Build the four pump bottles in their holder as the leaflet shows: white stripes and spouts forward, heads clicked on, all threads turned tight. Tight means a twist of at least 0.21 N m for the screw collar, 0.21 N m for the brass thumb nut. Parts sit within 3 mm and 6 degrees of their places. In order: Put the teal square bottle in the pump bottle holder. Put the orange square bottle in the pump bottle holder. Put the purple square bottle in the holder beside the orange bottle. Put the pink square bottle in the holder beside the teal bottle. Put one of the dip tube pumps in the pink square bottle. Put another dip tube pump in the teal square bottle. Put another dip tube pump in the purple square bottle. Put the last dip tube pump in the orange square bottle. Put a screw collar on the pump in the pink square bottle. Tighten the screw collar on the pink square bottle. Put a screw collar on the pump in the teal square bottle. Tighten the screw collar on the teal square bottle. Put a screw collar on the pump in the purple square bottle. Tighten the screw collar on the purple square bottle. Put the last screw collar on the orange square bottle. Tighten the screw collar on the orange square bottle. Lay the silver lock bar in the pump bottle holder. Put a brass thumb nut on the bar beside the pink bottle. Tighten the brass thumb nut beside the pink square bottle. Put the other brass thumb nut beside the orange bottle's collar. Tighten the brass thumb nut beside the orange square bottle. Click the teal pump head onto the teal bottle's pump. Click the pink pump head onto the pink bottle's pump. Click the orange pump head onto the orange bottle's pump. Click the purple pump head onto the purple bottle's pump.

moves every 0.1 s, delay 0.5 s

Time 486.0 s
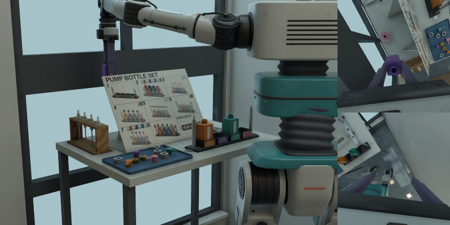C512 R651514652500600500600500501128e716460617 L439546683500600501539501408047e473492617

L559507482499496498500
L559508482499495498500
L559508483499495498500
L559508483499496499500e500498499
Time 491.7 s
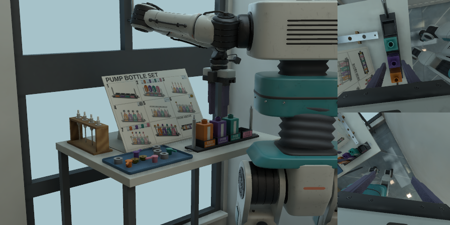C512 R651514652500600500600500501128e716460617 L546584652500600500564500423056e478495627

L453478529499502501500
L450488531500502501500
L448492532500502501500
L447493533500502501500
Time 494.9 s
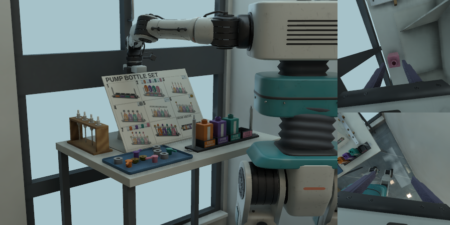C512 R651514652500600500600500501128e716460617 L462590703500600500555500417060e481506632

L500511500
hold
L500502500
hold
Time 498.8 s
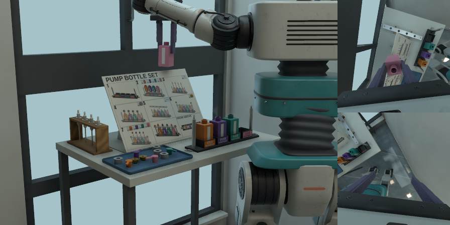C512 R651514652500600500600500501128e716460617 L499532694499600501592501460047e480481623

L560507484500474498500e523485516
L560509485500475498500e526485517
L558512485499475499500
L551520486499478499500
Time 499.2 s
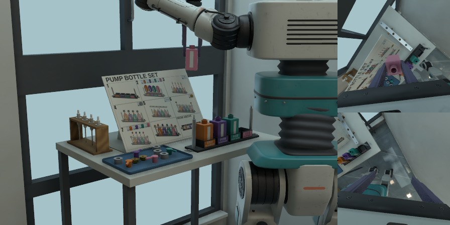C512 R651514652500600500600500501128e716460617 L525535687499600500600501497047e483478626

L544530489500482499500
L531539492500487499500
L520543495500491499500
L511545497500495498500
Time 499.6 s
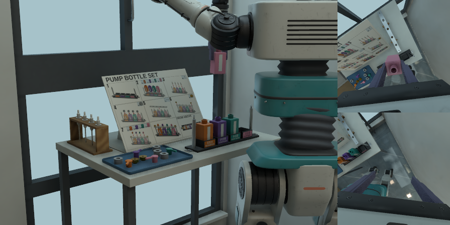C512 R651514652500600500600500501128e716460617 L551538680499600501593501536047e493471632

L504544499e505514511
L501543500
L500542500
L500542500
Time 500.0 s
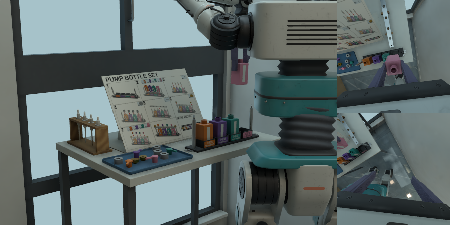C512 R651514652500600500600500501128e716460617 L570550675499600500580501560047e505470641

L500540500
L500531500
L500521500
L500510500
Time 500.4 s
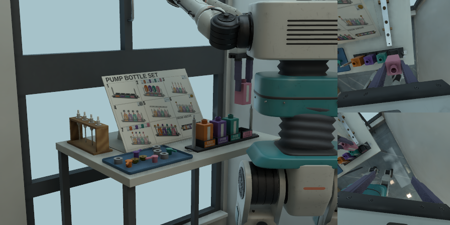C512 R651514652500600500600500501128e716460617 L573569674500600499577500563047e508476647

hold
hold
L500507500
L500514500500499500500
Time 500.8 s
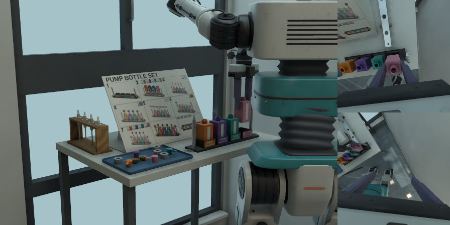C512 R651514652500600500600500501128e716460617 L573586674500600499577500563047e510484651

L500515500
L500513500
L500513500
L500512500
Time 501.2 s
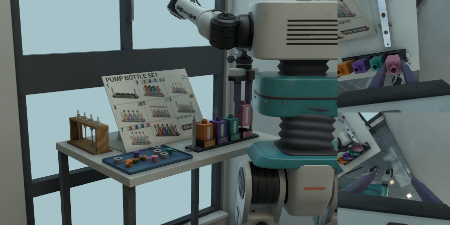C512 R651514652500600500600500501128e716460617 L573589674500600500577500563047e510485652

L500511500
L500510500e506503503
hold
L500501500
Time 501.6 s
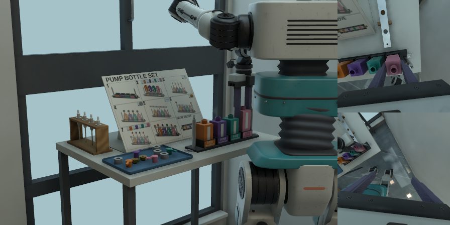C512 R651514652500600500600500501128e716460617 L573594674500600500577500564047e511489653

hold
hold
L500500500500500500510
L500500500500500500508
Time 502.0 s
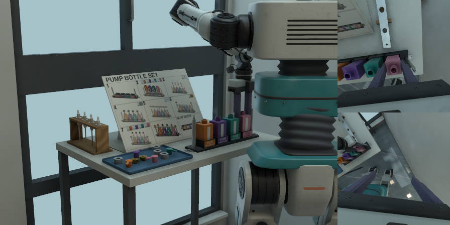C512 R651514652500600500600500501128e716460617 L573600674500600500577500564047e513491655

hold
hold
hold
hold
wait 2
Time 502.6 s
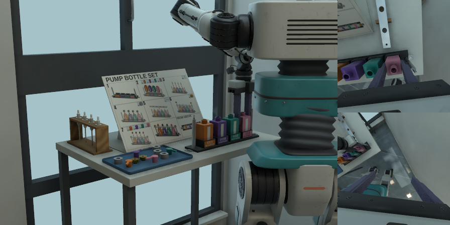C512 R651514652500600500600500501128e716460617 L573600674500600500577500564047e513491655

L500490500
L500477500500500500475
L499462500
L497451498
L488446496
L478449492
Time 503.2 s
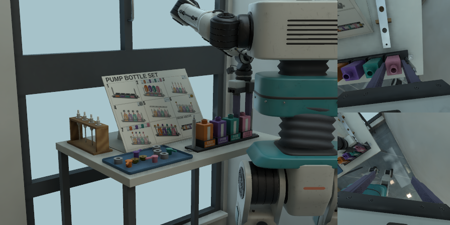C512 R651514652500600500600500501128e716460617 L573600674500600500577500564055e513491655

L465460488
L453472485e459491462
L446484482
L444492480e453517456
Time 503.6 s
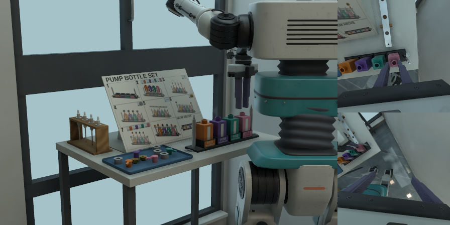C512 R651514652500600500600500501128e716460617 L571582674501600500577499564030e509483650

L443496480e455529454
L442497481e460533450
L442497481e467539449
L442497481e474538447
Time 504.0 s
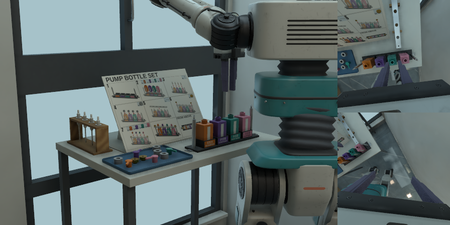C512 R651514652500600500600500501128e716460617 L555566669501600501577499564030e494476636

L442498481
L442497481
L442497481
L442497481
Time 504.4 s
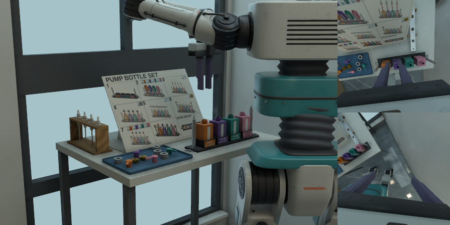C512 R651514652500600500600500501128e716460617 L533563661501600501577499564030e474487614

L442498480
L442498480
L442497481e504506471
L442497481e504495474
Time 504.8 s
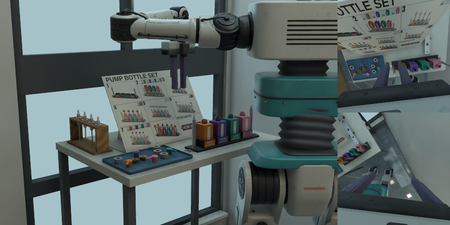C512 R651514652500600500600500501128e716460617 L505561652502600501577498564030e465504591

L442497480e503488478
L442498480e503485479
L443502481e502484486
L445507483e502488490
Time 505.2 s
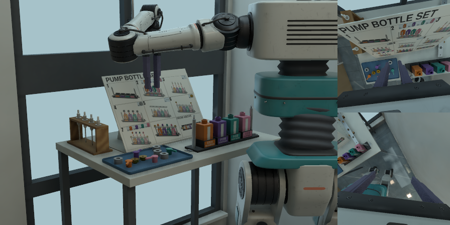C512 R651514652500600500600500501128e716460617 L481560643502600501577498564030e466518575

L453519485e502493492
L462530488e502497494
L474538491e501501497
L485540495
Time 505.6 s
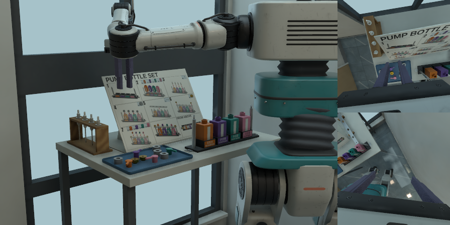C512 R651514652500600500600500501128e716460617 L456559634501600500577499564030e468514564

L493532497
L497521499
L499511500
hold
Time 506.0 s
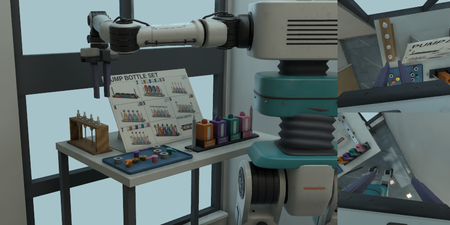C512 R651514652500600500600500501128e716460617 L438568628501600500577499564030e468511561

L500500500
hold
L500501500
L500506499
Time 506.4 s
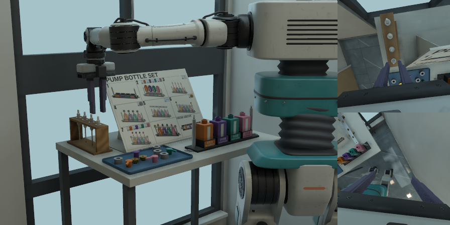C512 R651514652500600500600500501128e716460617 L435580627500600500577500564030e469511560

L500512499
L500515499
L501515499
L501513500
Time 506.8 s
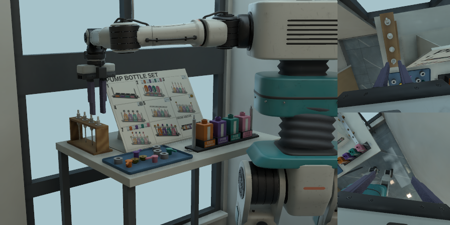C512 R651514652500600500600500501128e716460617 L435581627500600500577500564030e469511560

L500510500
L500506500
L500502500
hold
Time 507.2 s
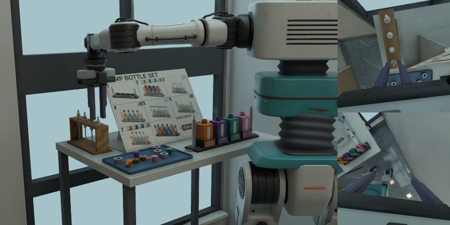C512 R651514652500600500600500501128e716460617 L435586627500600500577500564030e469511560

L500500500500500500470
L500500500
hold
hold
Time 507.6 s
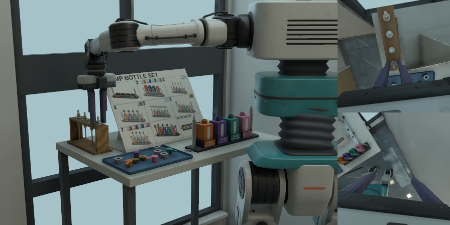C512 R651514652500600500600500501128e716460617 L435590627500600500577500564030e468510561

hold
hold
hold
hold
L500489500e501504498
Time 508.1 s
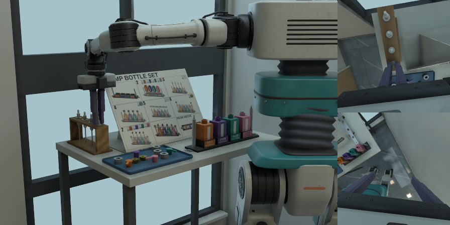C512 R651514652500600500600500501128e716460617 L435590627500600500577500564012e468510561

L500477500
L500469500
L500464500
L500462500
L501461500
L504456501
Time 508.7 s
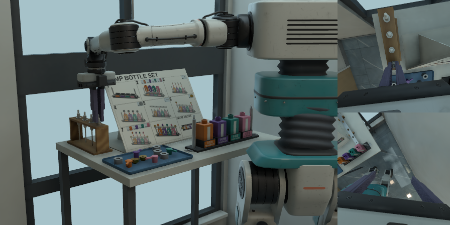C512 R651514652500600500600500501128e716460617 L435586627500600500577500564011e469511560

L509451503
Re500501500 L523454508e498486507
Re500501499 L538462513e499479505
L549478517e500479504
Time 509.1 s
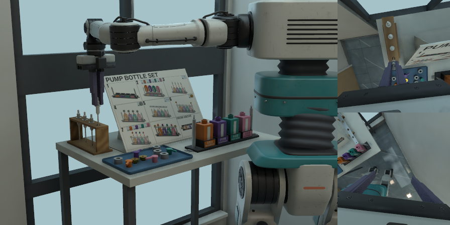C512 R651514652500600500600500501128e716460617 L435570627500600500577500564011e469510560

L556493519e500482505
L558502520e499488507
L559506520e496499515
L559507520
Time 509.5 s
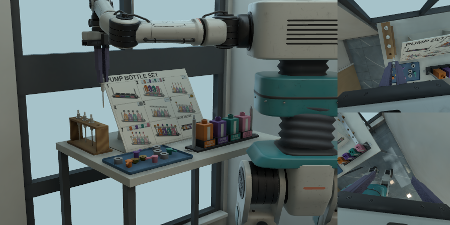C512 R651514652500600500600500501128e716460617 L443550629500600500577500564011e468507562

L558507520
L559507520
L559506520
L558506519
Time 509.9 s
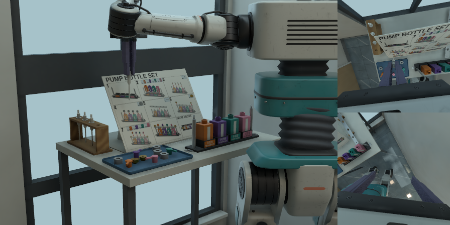C512 R651514652500600500600500501128e716460617 L466547638499600499577501564011e468499565

L558506519
L558506520
L558506520
L557506520e521507559
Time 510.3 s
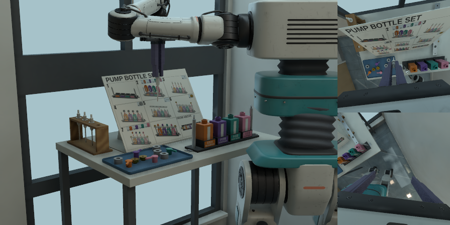C512 R651514652500600500600500501128e716460617 L492550647499600500577501564011e465502578

L557506519e523495553
L558505519e527486550
L558505519e532487549
Re500499500 L557506520e537489545
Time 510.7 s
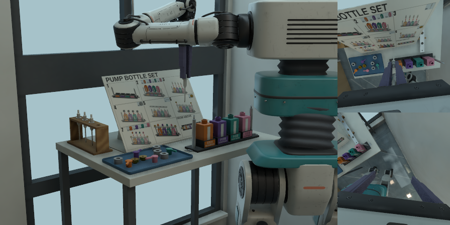C512 R651514652500600500600500501128e716460617 L517552655500600500577500564011e467509602

L556507520501500499500e539490540
L552508518e539494534
L545510515e536500527
L530511511e523504516
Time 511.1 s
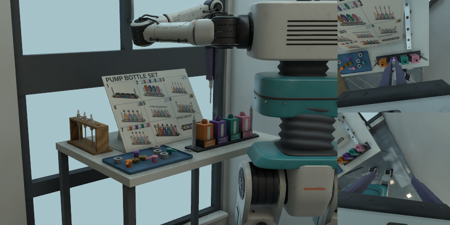C512 R651514652500600500600500501128e716460617 L540555663499600499577501564011e478509627

L516511506e511504507
L507507503
L502503501
hold
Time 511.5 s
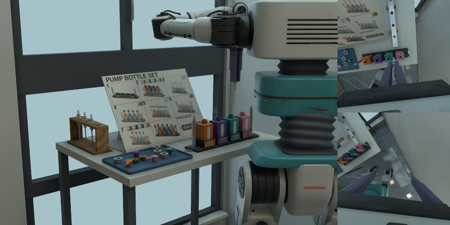C512 R651514652500600500600500501128e716460617 L566558672499600499577501564011e495504646

hold
hold
L500507499
L500516499
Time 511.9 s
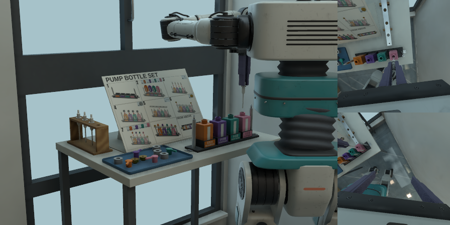C512 R651514652500600500600500501128e716460617 L573562674500600500577500564011e503506651

L500523499
L500526500
L500527500
L500526500
L500523499
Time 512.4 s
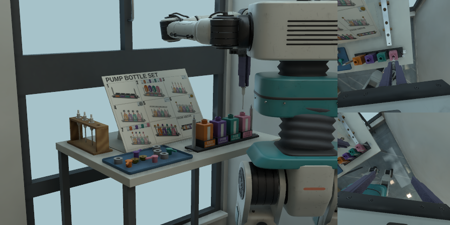C512 R651514652500600500600500501128e716460617 L573564674500600500577500564011e502506651

L500518500
L500513500
L500511500
L500510500
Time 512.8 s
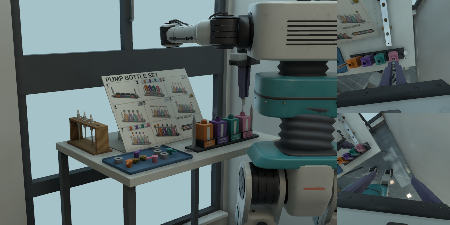C512 R651514652500600500600500501128e716460617 L573575674500600500577500564011e502512651

L500509500
L500509500
L500508500
L500505500
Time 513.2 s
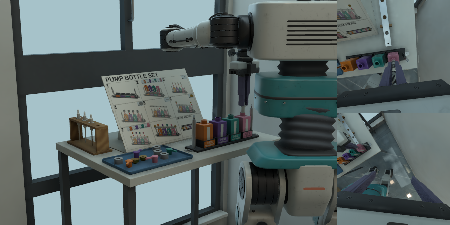C512 R651514652500600500600500501128e716460617 L573583674500600500577500564011e502516650

hold
hold
hold
L500500500500500500514
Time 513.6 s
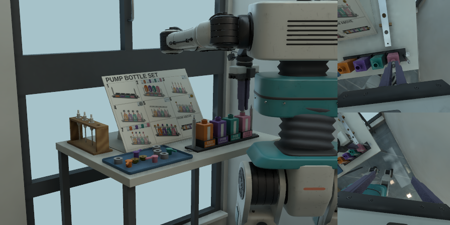C512 R651514652500600500600500501128e716460617 L573587674500600500577500564011e502518650

hold
hold
hold
hold
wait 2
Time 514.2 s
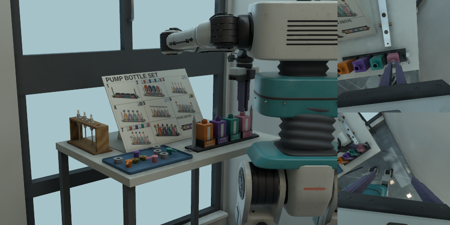C512 R651514652500600500600500501128e716460617 L573588674500600500577500564011e502519650

hold
L500488500
L499475499500500500504
L495460497500501500500
L488450493500502500500
L475452486500504500500
L462463478499505501500
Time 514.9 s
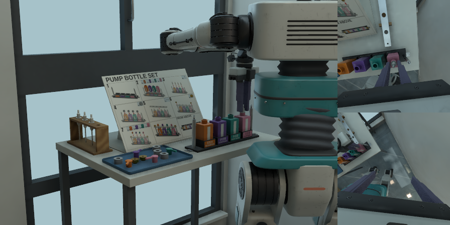C512 R651514652500600500600500501128e716460617 L573587674500600500577500564025e502519650

L452478472499507501500
L447491469499508500500e456495454
L445498467499508500500e455497444
L445501467499508500500
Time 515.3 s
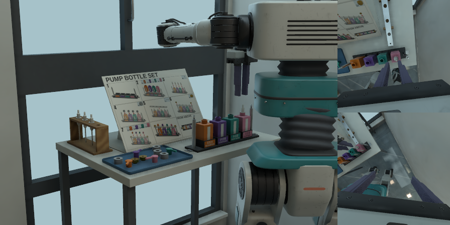C512 R651514652500600500600500501128e716460617 L569569672501600501578499562029e499511649

L445502468499508501500
L444501470499508501500
L443501472499509501500
L441501475499509500500
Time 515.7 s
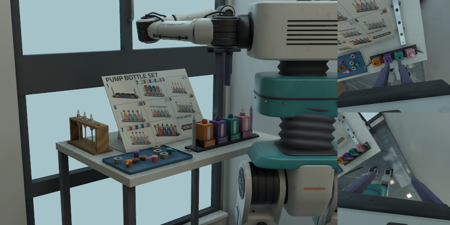C512 R651514652500600500600500501128e716460617 L548560659500600501584499554029e482506634

L440501479499508500500
L439501483499508501500
L438501488500509501500e507500455
L437501492500508501500e507503464
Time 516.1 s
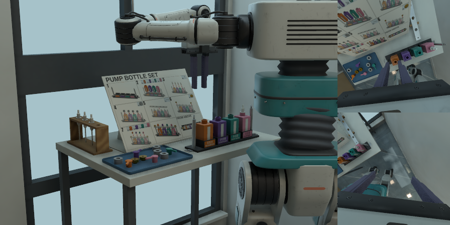C512 R651514652500600500600500501128e716460617 L524561646500600501590499543029e467507603

L436501495500508501500e506501478
L436502498499508501500e503500489
L436502501499508501500
L436501503500508502500
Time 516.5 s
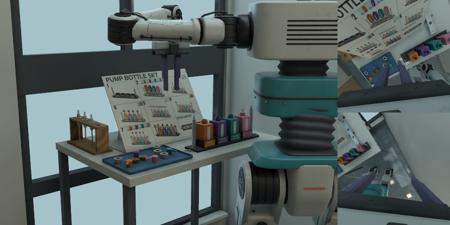C512 R651514652500600500600500501128e716460617 L498561637501600500595499531029e466505572

L436501504500508502500
L437504504500508501500
L442512504500508501500e495502518
L448521504500507502500e496504518
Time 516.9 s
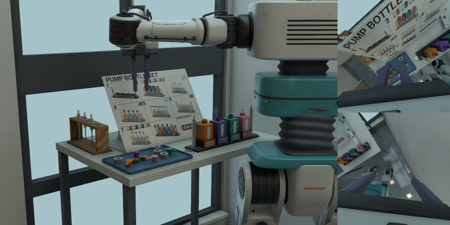C512 R651514652500600500600500501128e716460617 L474561635501600500598499520029e468506561

L461531504501505502500
L474537503500503502500
L486532502
L495524502
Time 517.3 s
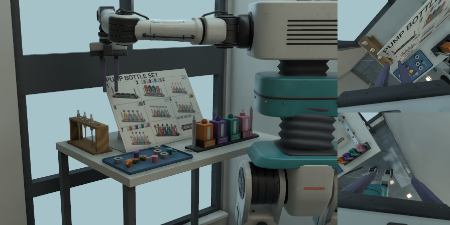C512 R651514652500600500600500501128e716460617 L443562636502600500600498506029e467505565

L499513500
hold
hold
hold
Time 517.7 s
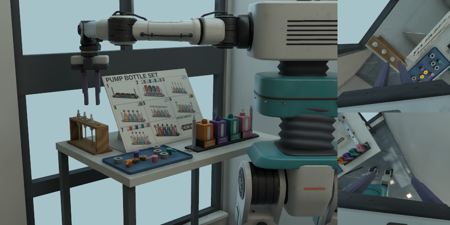C512 R651514652500600500600500501128e716460617 L428576636501600499600499499029e466506572

L500506501
L500513500
L499516500
L500515500
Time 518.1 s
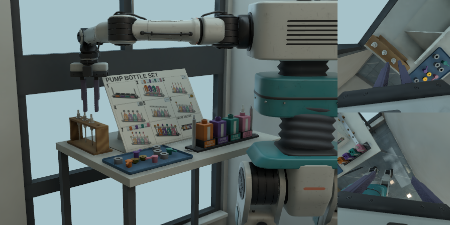C512 R651514652500600500600500501128e716460617 L427580637500600500600500499029e466506572

L500513501
L500510500
L500506500
hold
